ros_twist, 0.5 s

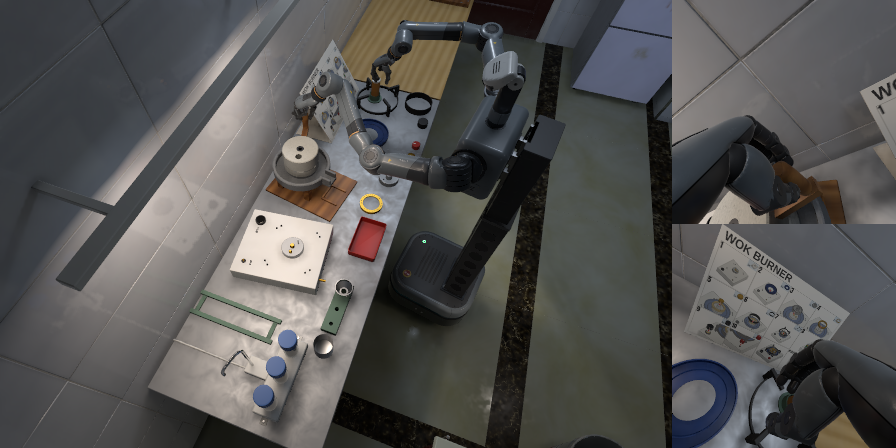R 605 -300 1073, -15 2 -99, 98 -10 -16, 35, tips 17 21 123, 26 73 125, 6 73 125, -13 40 67. L 765 99 1097, 3 1 -100, -90 -43 -3, 20, tips 17 -27 124, 25 -64 125, 6 -64 124, -14 -43 56. Base. Camera 2 1141 2293, 27 -46 -85, -86 -51 0

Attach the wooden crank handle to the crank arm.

right_twist: {linear: {x: 0.000, y: 0.000, z: 0.000}, angular: {x: 0.00, y: 0.00, z: 0.00}}
right_gripper: {position: 0.036}
right_thumb: {thumb_x: 0.000, thumb_y: 0.000, thumb_z: 0.000}
right_index: {index_x: 0.000, index_y: 0.000, index_z: 0.000}
right_middle: {middle_x: 0.000, middle_y: 0.000, middle_z: 0.000}
right_ring: {ring_x: 0.000, ring_y: 0.000, ring_z: 0.000}
left_twist: {linear: {x: -0.013, y: -0.002, z: -0.009}, angular: {x: 0.00, y: 0.00, z: 0.00}}
left_gripper: {position: 0.005}
left_thumb: {thumb_x: 0.000, thumb_y: 0.000, thumb_z: 0.000}
left_index: {index_x: 0.000, index_y: 0.000, index_z: 0.000}
left_middle: {middle_x: 0.000, middle_y: 0.000, middle_z: 0.000}
left_ring: {ring_x: 0.000, ring_y: 0.000, ring_z: 0.000}
cmd_vel: {linear: {x: 0.000, y: 0.000}, angular: {z: 0.000}}
